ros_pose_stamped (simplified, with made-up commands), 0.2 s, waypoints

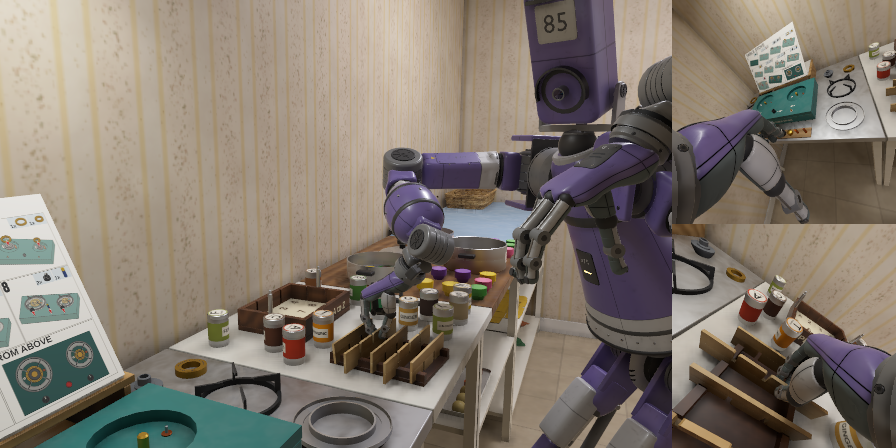R 473 -46 882, 0 0 -100, 78 -63 0, 0, tips 15 39 124, 24 55 125, 6 54 125, -10 40 63. L 370 442 1146, 0 0 -100, -100 0 0, 96, tips 15 12 123, 21 -106 124, 4 -106 125, -13 -107 122. Base. Camera 702 954 1292, -14 -98 -17, -99 14 -1
right_pose: {position: {x: 0.4733, y: -0.0461, z: 0.8824}, orientation: {x: -0.903, y: -0.431, z: 0.000, w: 0.001}}
right_gripper: {position: 0.0001}
right_thumb: {thumb_x: 0.0152, thumb_y: 0.0394, thumb_z: 0.1242}
right_index: {index_x: 0.0239, index_y: 0.0547, index_z: 0.1252}
right_middle: {middle_x: 0.0060, middle_y: 0.0545, middle_z: 0.1254}
right_ring: {ring_x: -0.0098, ring_y: 0.0402, ring_z: 0.0633}
left_pose: {position: {x: 0.3696, y: 0.4424, z: 1.1460}, orientation: {x: -0.707, y: 0.707, z: -0.001, w: 0.001}}
left_gripper: {position: 0.0960}
left_thumb: {thumb_x: 0.0150, thumb_y: 0.0120, thumb_z: 0.1231}
left_index: {index_x: 0.0211, index_y: -0.1057, index_z: 0.1242}
left_middle: {middle_x: 0.0040, middle_y: -0.1062, middle_z: 0.1253}
left_ring: {ring_x: -0.0126, ring_y: -0.1069, ring_z: 0.1215}
base: {forward: 0.0000, left: 0.0000, turn_left: 0.000}

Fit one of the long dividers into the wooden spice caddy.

right_pose: {position: {x: 0.4787, y: -0.0499, z: 0.9048}, orientation: {x: -0.902, y: -0.433, z: -0.002, w: 0.000}}
right_gripper: {position: 0.0000}
right_thumb: {thumb_x: 0.0171, thumb_y: 0.0547, thumb_z: 0.1187}
right_index: {index_x: 0.0223, index_y: 0.0482, index_z: 0.1227}
right_middle: {middle_x: 0.0054, middle_y: 0.0470, middle_z: 0.1216}
right_ring: {ring_x: -0.0098, ring_y: 0.0402, ring_z: 0.0609}
left_pose: {position: {x: 0.3698, y: 0.4427, z: 1.1459}, orientation: {x: -0.707, y: 0.707, z: -0.001, w: 0.001}}
base: {forward: -0.0002, left: -0.0001, turn_left: 0.000}
